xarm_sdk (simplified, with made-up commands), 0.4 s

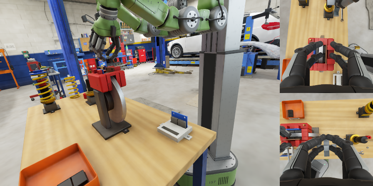R 615 137 350, 34 24 -91, 58 -82 0, 0, tips 19 -7 146, 18 6 146, -18 14 146, -18 -14 146. L 543 262 321, 31 -43 -85, -81 -58 0, 18, tips 18 17 147, 18 -17 147, -18 -17 147, -18 17 147. Base. Camera 430 839 331, -2 -95 -32, -99 6 -11
right.set_servo_cartesian([614.7, 136.7, 349.6, -179.9, -25.0, 35.1])
right.set_gripper_position(0)
right.move_thumb(18.7, -7.4, 146.4)
right.move_index(18.4, 5.8, 146.1)
right.move_middle(-18.4, 14.3, 146.4)
right.move_ring(-18.4, -14.4, 146.4)
left.set_servo_cartesian([543.0, 262.1, 321.1, -179.9, -32.2, -54.4])
left.set_gripper_position(123)
left.move_thumb(18.4, 17.3, 146.7)
left.move_index(18.4, -16.9, 146.8)
left.move_middle(-18.4, -17.2, 146.6)
left.move_ring(-18.4, 17.1, 146.6)
base.move(0.0, 0.0, 0.0)

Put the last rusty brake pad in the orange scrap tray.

right.set_servo_cartesian([615.3, 137.1, 349.3, -179.9, -24.9, 35.1])
right.move_thumb(18.7, -5.2, 145.7)
right.move_index(18.4, 2.4, 144.8)
right.move_middle(-18.4, 9.8, 145.0)
right.move_ring(-18.4, -9.6, 145.0)
left.set_servo_cartesian([543.4, 262.4, 285.1, -180.0, -31.9, -54.3])
left.set_gripper_position(124)
left.move_thumb(18.4, 17.7, 146.7)
left.move_index(18.4, -16.7, 147.1)
left.move_middle(-18.4, -17.3, 146.6)
left.move_ring(-18.4, 17.5, 146.5)
